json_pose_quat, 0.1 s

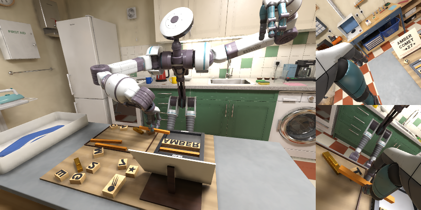R 583 -51 898, -6 -1 -100, -100 8 6, 10, tips 22 44 153, 30 74 154, 6 74 155. L 535 450 1347, 0 0 -100, -100 0 0, 119, tips 21 14 152, 30 -130 154, 6 -130 154. Base. Camera 1287 231 1288, -90 -31 -32, -31 95 -5
{"right": {"position": [0.583, -0.051, 0.898], "rotation": [0.026, 0.679, -0.733, -0.018], "gripper": 0.010, "thumb": [0.022, 0.044, 0.153], "index": [0.030, 0.074, 0.154], "middle": [0.006, 0.074, 0.155]}, "left": {"position": [0.535, 0.450, 1.347], "rotation": [0.000, 0.707, -0.707, -0.003], "gripper": 0.119, "thumb": [0.021, 0.014, 0.152], "index": [0.030, -0.130, 0.154], "middle": [0.006, -0.130, 0.154]}, "base": [0.000, 0.000, 0.000]}

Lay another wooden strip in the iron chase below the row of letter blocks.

{"right": {"position": [0.578, 0.003, 0.897], "rotation": [0.023, 0.686, -0.727, -0.020], "gripper": 0.000, "thumb": [0.023, 0.059, 0.148], "index": [0.030, 0.065, 0.151], "middle": [0.006, 0.069, 0.152]}, "left": {"position": [0.535, 0.450, 1.346], "rotation": [0.001, 0.707, -0.707, -0.001]}}
